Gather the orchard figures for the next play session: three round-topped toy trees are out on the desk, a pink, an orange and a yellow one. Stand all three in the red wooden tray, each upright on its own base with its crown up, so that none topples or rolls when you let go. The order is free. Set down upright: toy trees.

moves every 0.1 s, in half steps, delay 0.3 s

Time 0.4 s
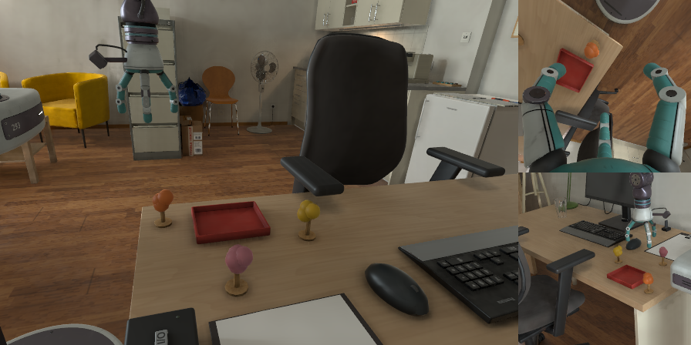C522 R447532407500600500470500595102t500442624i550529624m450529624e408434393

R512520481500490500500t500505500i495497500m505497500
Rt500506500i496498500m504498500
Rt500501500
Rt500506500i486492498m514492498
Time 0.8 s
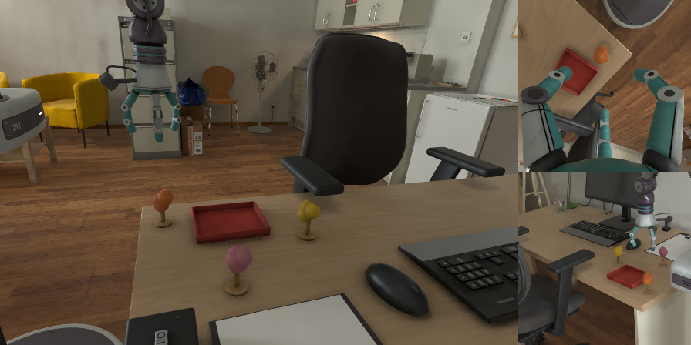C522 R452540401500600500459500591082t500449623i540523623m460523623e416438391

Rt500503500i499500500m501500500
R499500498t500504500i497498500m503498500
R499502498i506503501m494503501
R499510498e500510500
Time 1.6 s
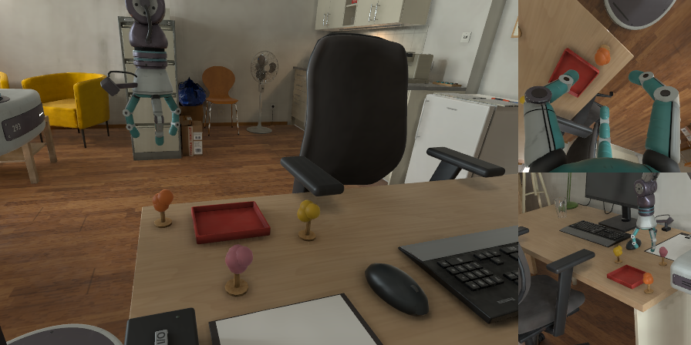C522 R452542400500600500458500591071t500457623i536521623m464521623e417439391

R499548498e503546501
R499544498e500544500
R499542498e500544500
R501540497e497542499
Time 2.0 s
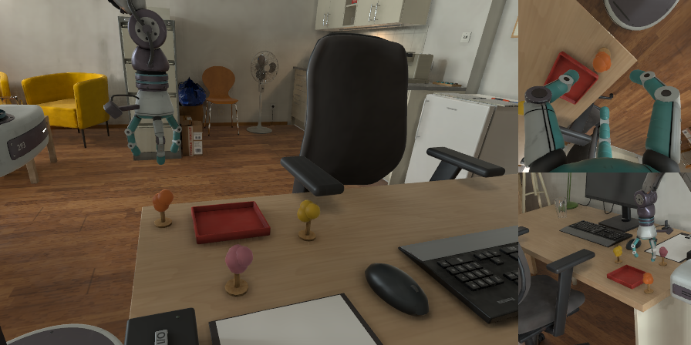C522 R452552400500600500458500591072t500457623i537521623m463521623e418448391

R501542497e497542499
R499538498e495542498
R499526498e490532497
hold
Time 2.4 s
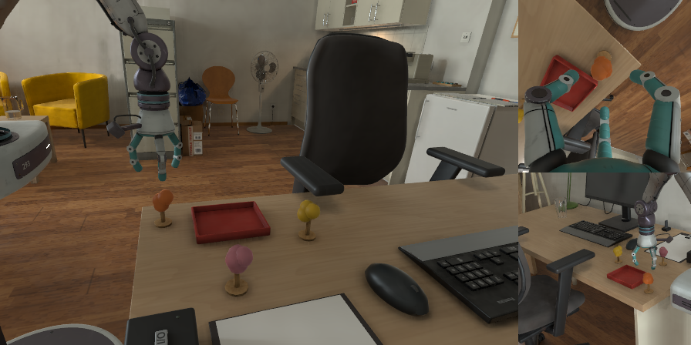C522 R452561400500600500458500591072t500457623i537521623m463521623e418457391

hold
hold
hold
hold
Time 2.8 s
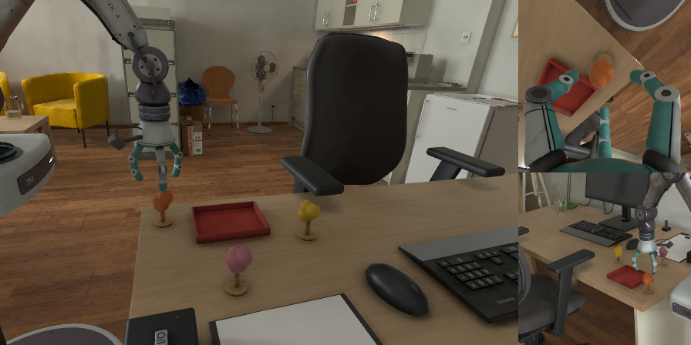C522 R452565400500600500458500591072t500457623i537521623m463521623e417464391

R499532496500488500500t500505500i496498500m504498500
R499566496500476500500
R499590496500470500500t500505500i496498500m504498500
R499592498500470500500t500505500i496497500m504497500
R499574498500476500500t500505500i496497500m504497500
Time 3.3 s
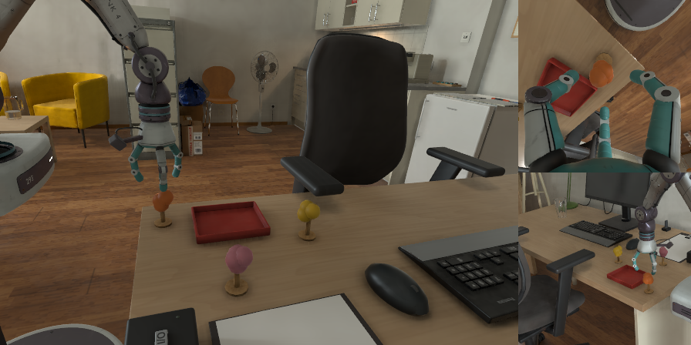C522 R452567400500600500456500590071t500458623i537521623m463521623e418465391

R499546498501484497500t500505500i495497500m505497500
R499520498t500505500i495497500m505497500
Rt500505500i495497500m505497500
R497500499500500500500t500505500i495497500m505497500
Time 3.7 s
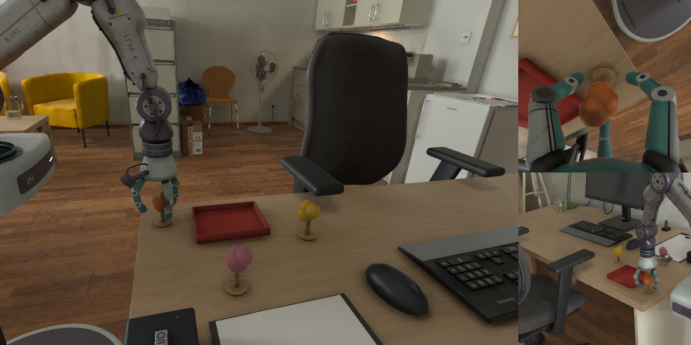C522 R452585400499600500439500579059t500464623i532518623m468518623e430475394

R499500498t500505500i495497500m505497500
Rt500505500i495497500m505497500
Rt500505500i495497500m505497500
Rt500505500i495497500m505497500
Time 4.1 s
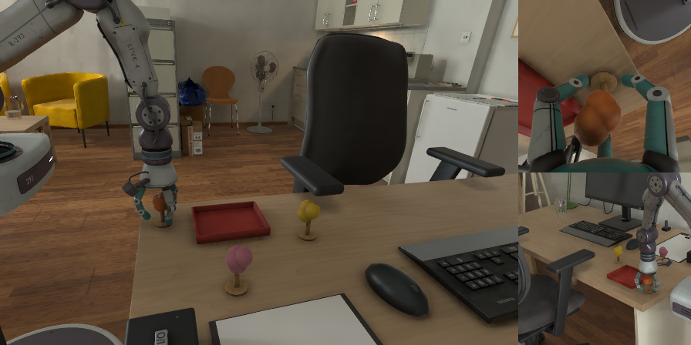C522 R452587400500600500436500577047t500470623i526515624m474515624e431477395

Rt500505500i495497500m505497500
Rt500505500i495497500m505497500
Rt500505500i495497500m505497500
Rt500505500i495497500m505497500
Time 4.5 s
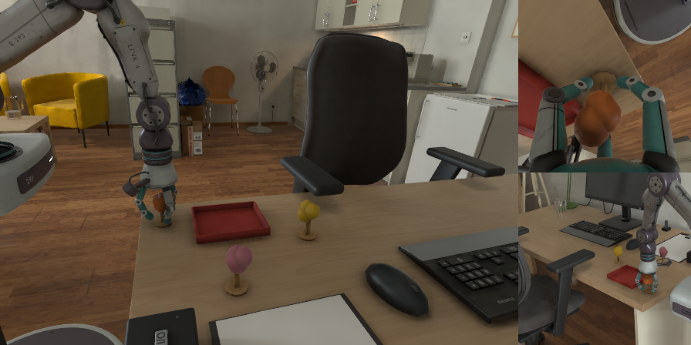C522 R452588400500600500436500577034t500476623i521512624m479512624e431477395

Rt500505500i495497500m505497500
Rt500505500i495497500m505497500
Rt500505500i494497499m506497499
Rt500505500i494497499m506497499
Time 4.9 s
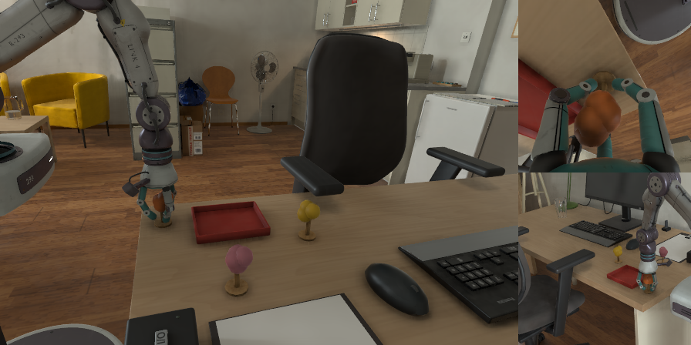C522 R452588400500600500436500577022t500482623i515509624m485509624e431477395

Rt500505500i495497500m505497500
Rt500505500i496497500m504497500
Rt500505500i496497500m505497500
Rt500502499i498499498m503498498
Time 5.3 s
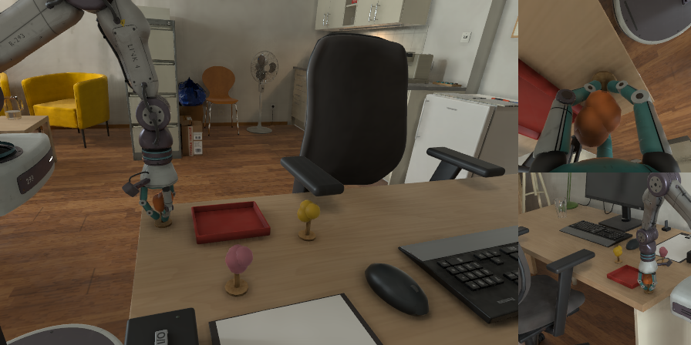C522 R452588400500600500436500577008t500488623i509505623m491505623e431477395

Rt500503498i496497497m505497497
hold
Rm504498498
hold
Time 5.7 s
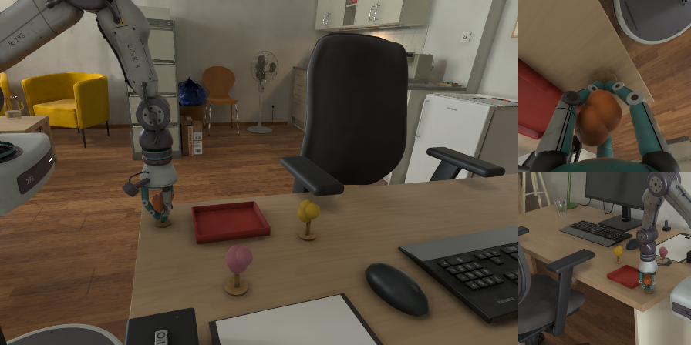C522 R452587400500600500436500577003t500491624i507504624m493504624e431477395

hold
hold
R499498496
hold
hold
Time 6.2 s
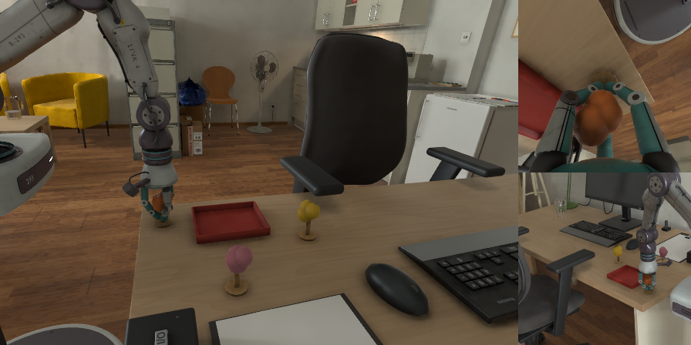C522 R452588400500600500436500577002t500491623i506504623m494504624e431477395

hold
R499488498t500504498i495497497m505497497
R504474500500502500500m506497496
R523458504500510500500i494496497
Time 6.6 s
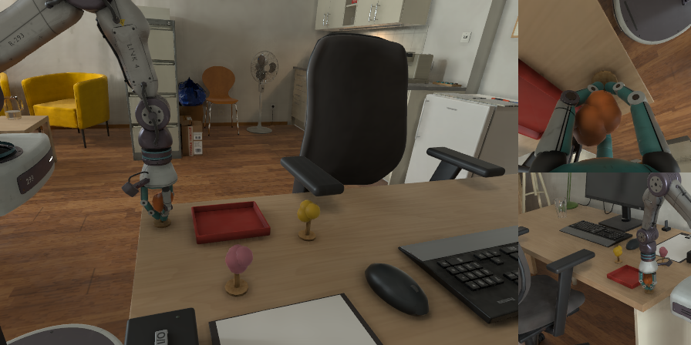C522 R452587400500600500436500577002t500491623i506504623m494504624e431477394

R548448509500518500500
R573458517500528500500i495497497
R589474522500534500500t500505498
R597492523500536500500i495497497
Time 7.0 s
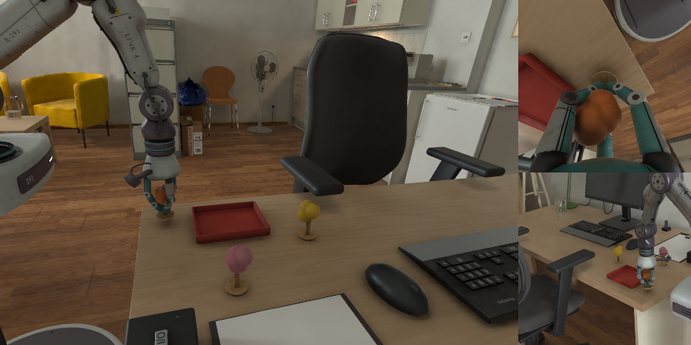C522 R455581401500600500440500580002t500492623i506504623m494503623e429474394

R598500521499538498500
R596506521501538497500
R594506522501538497500
R587508521501534497500
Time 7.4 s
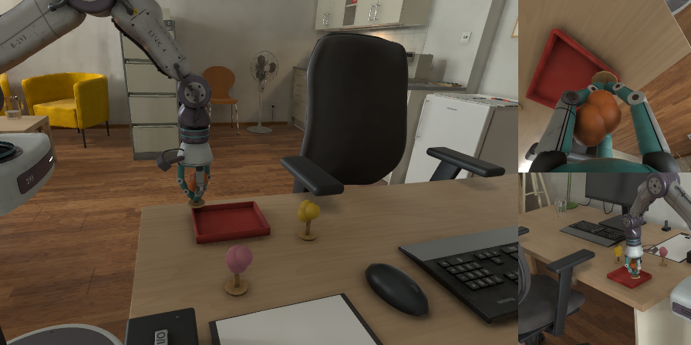C522 R473577405500600500460500592001t500492623i506503623m494504623e432478395

R577508518501528497500
R556506513501520497500
R534502506501514497500
R516500503
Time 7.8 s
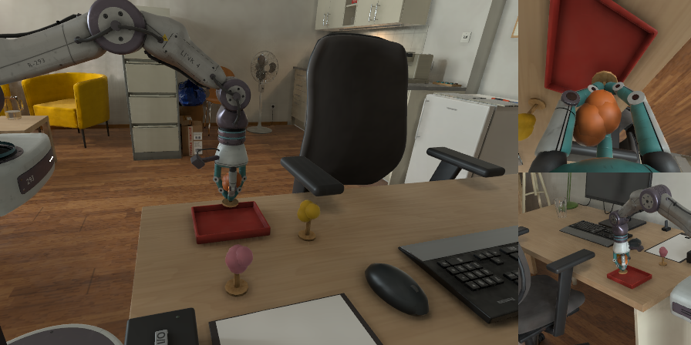C522 R492578410500600500484500599001t500492623i506503623m494504623e441493397

hold
hold
hold
R499514498
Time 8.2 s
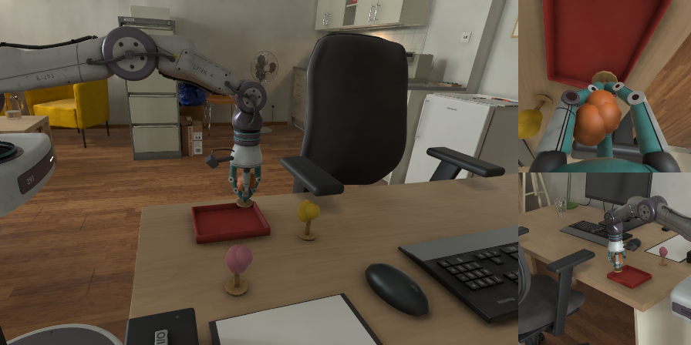C522 R498579411500600500493500600001t500492623i506503623m494504623e445504398

R497528499
R497532499
R499526498
R499518496
R499512496
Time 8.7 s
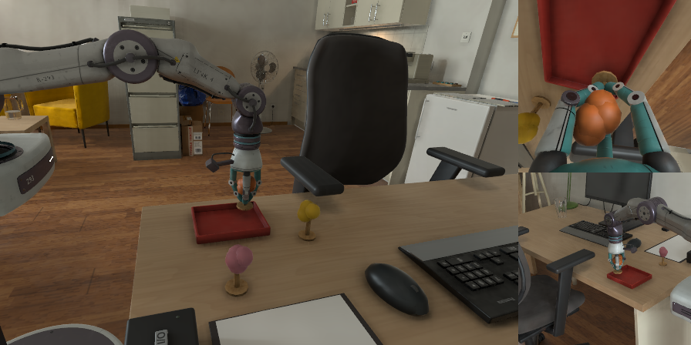C522 R498582411501600500492500600001t500492623i506503623m494504623e445505398

R499506498
hold
hold
R499502498t500504498i496497498m504498498
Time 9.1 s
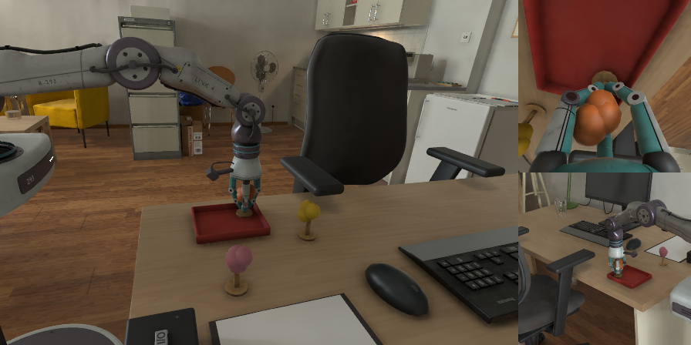C522 R498586411501600500492500600001t500492623i506503623m494504623e446508398

Rt500501499i499499499m501499499
R499502498t500499500i501501500m499501500
Rt500497500i503502500m497502500
Rt500495500i504503500m496503500
R497496499t500483500i515509500m486508500
R497490499t500475500i523513500m477513500
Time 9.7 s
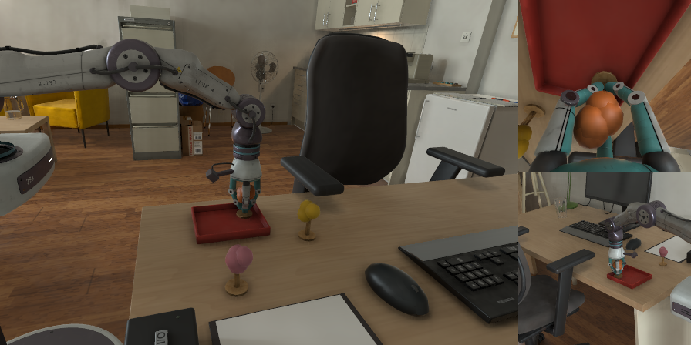C522 R498587411501600500492500600003t500491623i507504623m493504623e446509398

R499484498t500471500i527516500m472516500
R499480496t500479500m479512500
R499472496
R497454499
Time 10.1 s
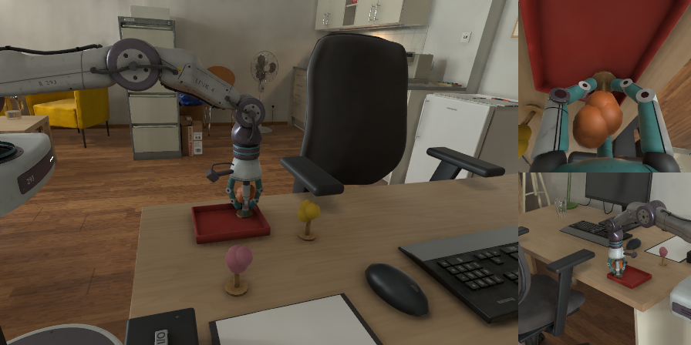C522 R498586411501600500492500600030t500476624i518511623m482510623e446508398

R499436498
R506422493502506495500
R514420486504512488500
R528434479506520483500
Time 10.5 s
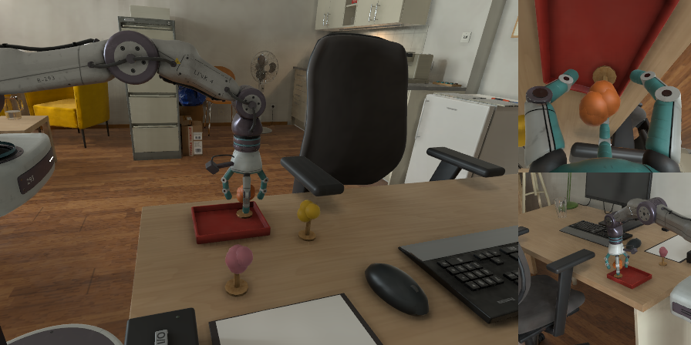C522 R498581411501600500492500600074t500456624i538522623m462522623e445504398

R541454474507524478500
R554478467508526476500
R560492462508526476500
R565500458509526473500
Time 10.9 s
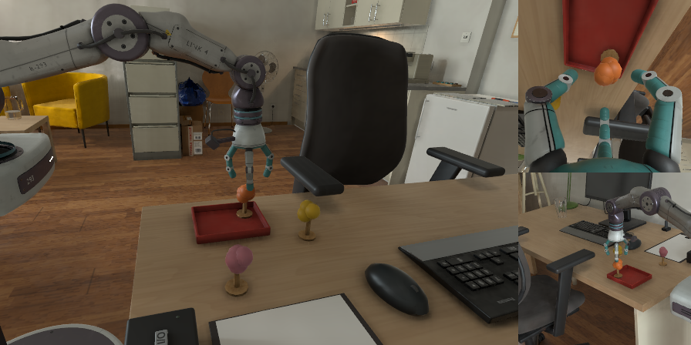C522 R501566409508600502500498600075t500455624i538522623m462522623e442495396

R565504458509526473500
R565506458509526473500
R564506461510526475500
R559506463510522475500
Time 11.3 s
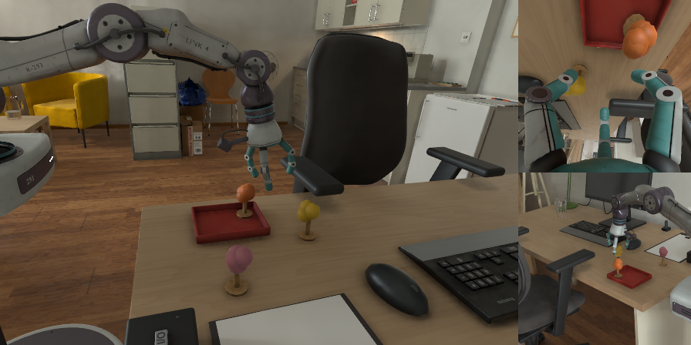C522 R514563403526597504517491598075t500455624i538522623m462522623e443496391

R550504468509518477500
R536502476507514485500
R523502483505510490500
R511502489
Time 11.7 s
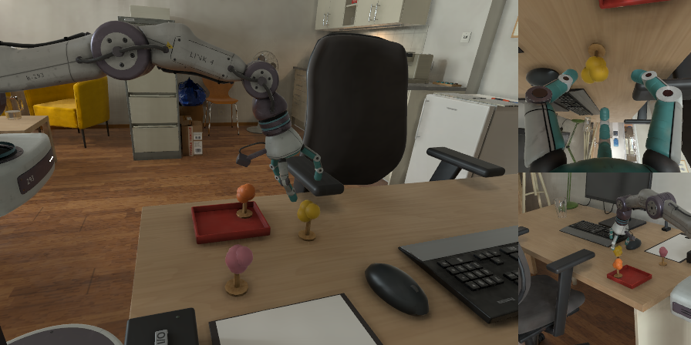C522 R527564395542590504532481593075t500455624i538522623m462522623e446503387

hold
R499498498
hold
hold
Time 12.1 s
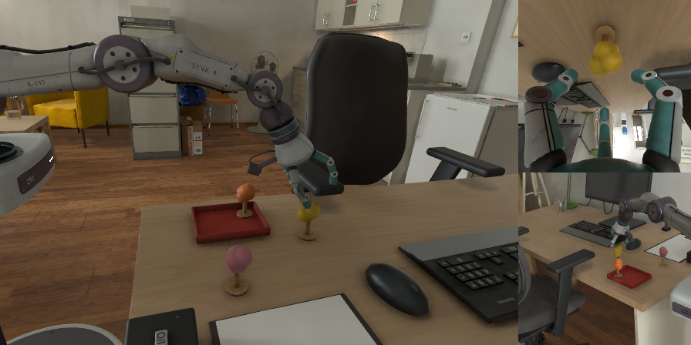C522 R533565392550587503537475590075t500455624i538522623m462522623e448507385

R497530499t500504499i496497500m504497500
R497562499
R496586500t500505500
R494588500t500505500i496497500m504497500
R491570499t500505500i496498500m504498500
